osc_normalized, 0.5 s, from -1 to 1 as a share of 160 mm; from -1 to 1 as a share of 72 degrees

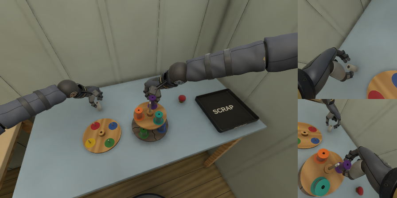R 546 -17 171, 0 0 -100, 73 68 0, 26, tips 15 24 124, 24 65 126, 6 66 125, -10 40 62, -21 40 56. L 610 285 72, 0 0 -100, -98 18 0, 38, tips 15 -20 124, 24 -73 125, 7 -73 125, -10 -40 66, -22 -39 58. Base. Head 0 48. Camera 130 0 629, 67 0 -74, 0 -100 0

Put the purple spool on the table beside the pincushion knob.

[0.208, -0.199, 0.076, 0.000, 0.000, 0.000, 0.76, 0.000, 0.000, 0.000, 0.000, 0.000, 0.000, 0.000, 0.000, 0.000, 0.001, -0.001, -0.019, -0.003, 0.001, -0.022, -0.210, -0.516, 0.380, -0.081, 0.016, -0.038, 0.21, 0.000, 0.000, 0.000, 0.000, 0.000, 0.000, 0.000, 0.000, 0.000, 0.000, 0.000, 0.000, -0.001, 0.001, 0.007, 0.000, 0.000, 0.000, 0.000, 0.000]
